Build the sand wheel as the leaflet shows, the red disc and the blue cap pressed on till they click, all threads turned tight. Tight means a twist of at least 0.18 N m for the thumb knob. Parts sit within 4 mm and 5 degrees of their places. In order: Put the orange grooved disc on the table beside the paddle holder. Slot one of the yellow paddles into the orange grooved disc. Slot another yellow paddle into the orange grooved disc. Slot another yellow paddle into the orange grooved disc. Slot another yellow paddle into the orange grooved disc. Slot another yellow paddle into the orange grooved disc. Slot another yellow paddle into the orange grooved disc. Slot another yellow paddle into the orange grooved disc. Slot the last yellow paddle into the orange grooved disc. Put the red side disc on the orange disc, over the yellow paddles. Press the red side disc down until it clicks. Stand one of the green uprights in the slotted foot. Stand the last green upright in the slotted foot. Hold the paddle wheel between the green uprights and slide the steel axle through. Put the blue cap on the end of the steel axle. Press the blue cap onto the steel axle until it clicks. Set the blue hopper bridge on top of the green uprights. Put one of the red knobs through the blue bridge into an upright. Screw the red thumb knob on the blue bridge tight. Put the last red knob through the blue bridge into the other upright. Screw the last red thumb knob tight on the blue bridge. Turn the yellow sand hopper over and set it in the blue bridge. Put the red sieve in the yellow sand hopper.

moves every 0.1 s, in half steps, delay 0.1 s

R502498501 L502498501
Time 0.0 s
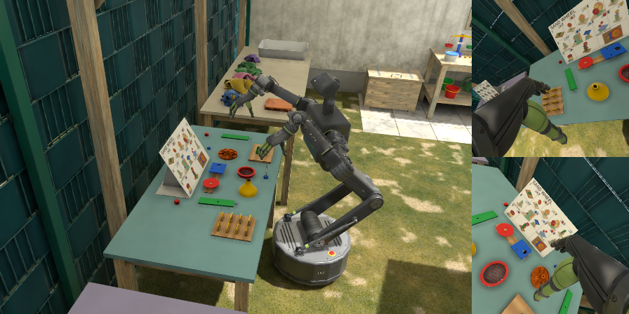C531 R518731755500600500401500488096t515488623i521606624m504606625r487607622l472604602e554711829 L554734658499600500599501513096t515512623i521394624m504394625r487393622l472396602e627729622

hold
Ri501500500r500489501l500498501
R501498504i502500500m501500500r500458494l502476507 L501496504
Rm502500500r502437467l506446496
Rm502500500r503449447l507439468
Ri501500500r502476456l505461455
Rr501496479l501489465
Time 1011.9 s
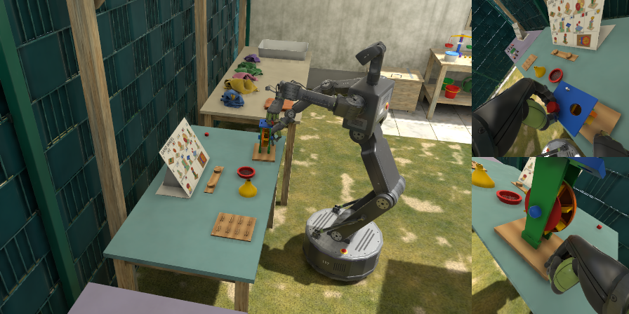C531 R570806812495595468403488479000t521544580i517547624m506544575r490540566l478538560e656726856 L562757793499600500554501584018t515470624i524436626m506438625r490460562l479460555e581688743

L498500501499518498500
L498498499500536500500m499516493r500499497l500500498
L498498499502554499500
Ri495530504 L498500499502566499500r500499498l500499498
L498500499500574500500e498484447
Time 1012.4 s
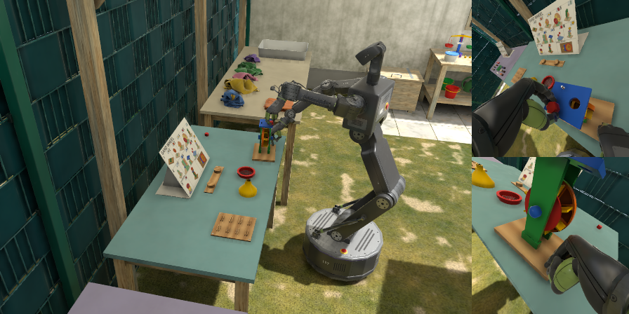C531 R570806812495595468403488479000t521544580i517547624m506544575r490540566l478538560e656726856 L562757793499600500578500563017t516470624i524437625m506438625r490459558l479460553e580687738

L499500498500578500500
L500500500499578498500r499499499l500499499
L498500501499578498500e503496427
L498500499500576500500
L498498499500576500500
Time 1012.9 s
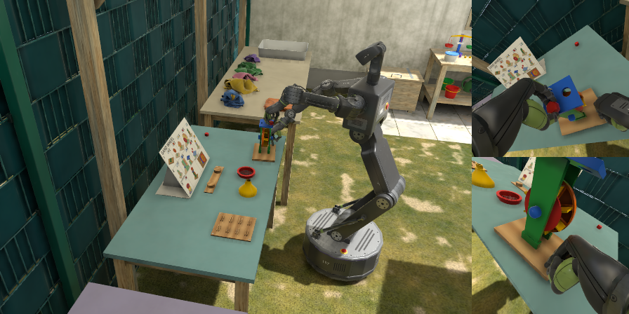C531 R570806812495595468403488479000t521544580i517547624m506544575r490540566l478538560e656726856 L562757793499600500600501495017t516470624i524437625m506438625r490458556l478459551e580685721

L498500499499576498500e511508427
L498500499499574498500
L498498501501570498500
L496500501501562498500
L496500501499556498500e509498473
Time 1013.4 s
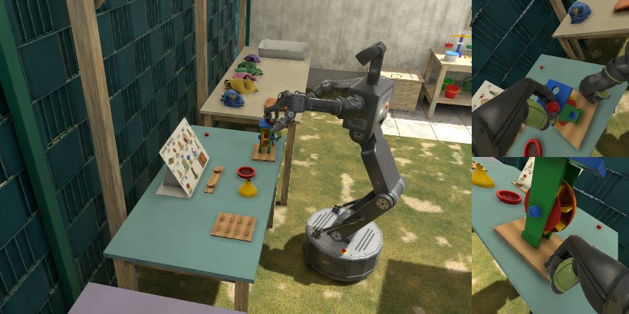C531 R570806812495595469403488479000t521544580i517547624m506544575r490540566l478538560e656726856 L562757793499600500574501433017t516470624i524437625m506438625r490458556l478459551e583687704

L498500501500552500500
L498500501500548500500e503518481
L498500499499546498500t501467485m500515493r500499499
L496498499499544498500
L498498501500536500500
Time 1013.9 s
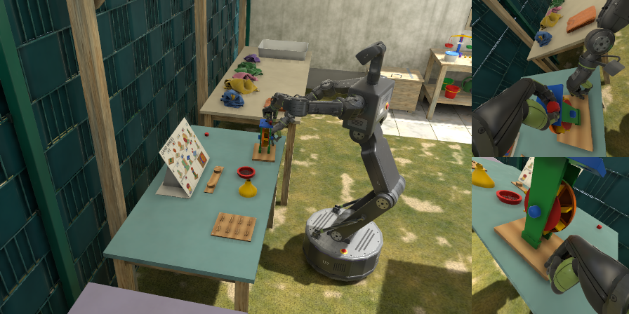C531 R570806812495595469403488479000t521544580i517546624m506544575r490540566l478538560e656726856 L562757792499600501536501407017t517470624i524436625m506439625r490457556l478459551e585690698

L499498502500526500500
L499498502500514500500
L499498502498506501500
hold
hold
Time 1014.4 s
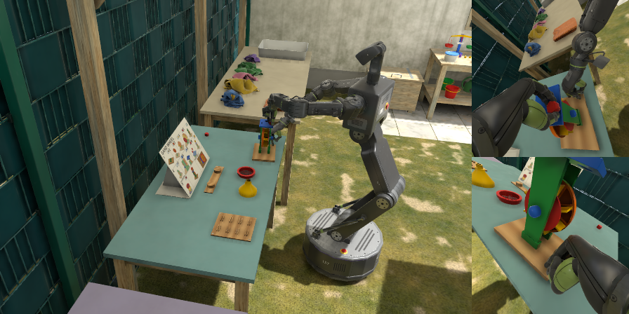C531 R570806812495595469403488479000t521544580i517547624m506544575r490540566l478538560e656726856 L562757793499600501521501402017t517470624i524436625m506439625r490457556l478459551e584692698

L500500500t499467486
hold
hold
hold
hold
hold
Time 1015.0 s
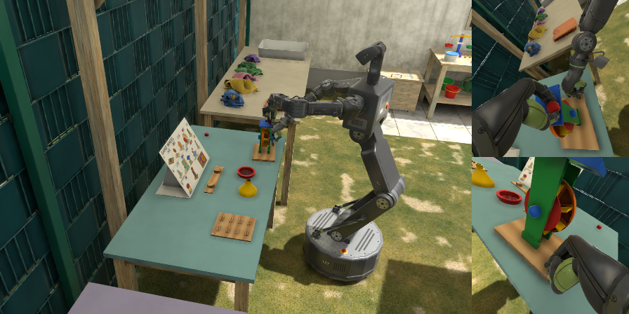C531 R570806812495595469403488479000t521544580i517547624m506544575r490540566l478538560e656726856 L562757793499600501521501402017t517470624i524436625m506439625r490457556l478459551e584692698

hold
L498498501
Lt498467486m499514494
hold
hold
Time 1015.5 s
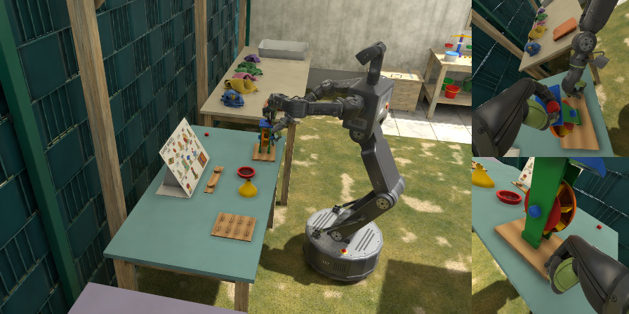C531 R570806812495595469403488479000t521544580i517547624m506544575r490540566l478538560e656726856 L562757793499600500521501402017t516470624i524436625m506438625r490457556l478459551e584692698

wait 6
Lt499468486i496520492m501515493
hold
L498500501500504500500
L498500501499510498500
L498498501498520499500
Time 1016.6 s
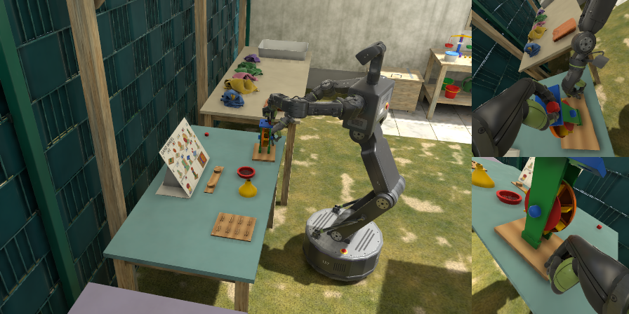C531 R570806812495595469403488479000t521544580i517547624m506544575r490540566l478538560e656726856 L562757793499600501519501402017t515470624i523436625m506438625r490457556l478459551e584692698

L499500502498534501500
L501500502500546500500
L500498500499550498500
L498498501499546498500
L498500501500536500500e492504523
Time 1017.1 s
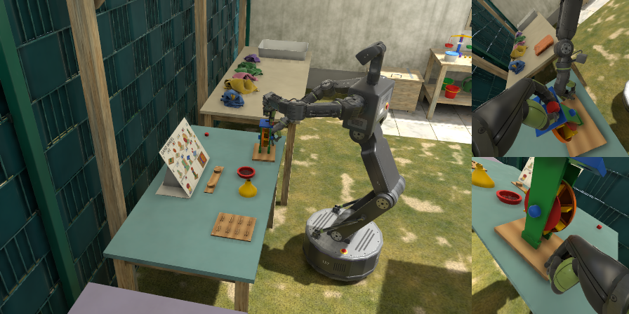C531 R570806812495595469403488479000t521544580i517547624m506544575r490540566l478538560e656726856 L562757793499600501484500401017t516470624i523436625m506438625r490457556l478459551e583696700

L498500501498526501500
L498498501498514501500t496468485m499513494
hold
hold
hold
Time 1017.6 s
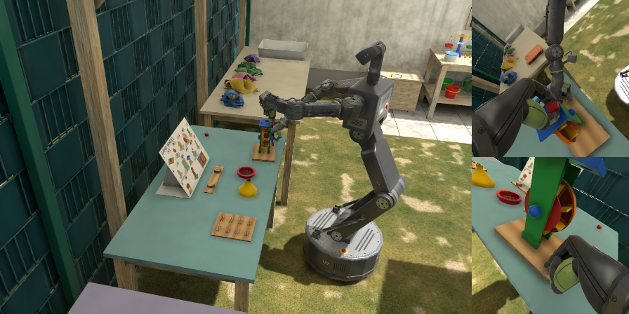C531 R570806812495595469403488479000t521544580i517547624m506544575r490540566l478538560e656726856 L562757793499600500469500405017t518469624i523436626m505439625r490457556l478459551e582697704

L500498500500512500500
L500498500500524500500t494468486m501514494
L499498502498538501500
L499498502498548501500
L499498502500544500500
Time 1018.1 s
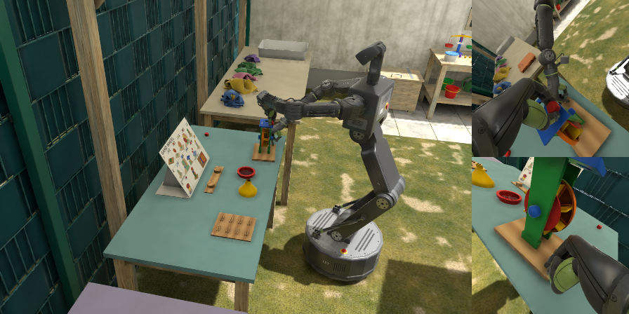C531 R570806812495595469403488479000t521544580i517547624m506544575r490540566l478538560e656726856 L562757793499600500450500413017t518470624i522436626m506439625r490457556l478459551e581698707

L498498501499532498500
L500498500498518499500t491468485m500512494
L500498500498508501500
hold
hold
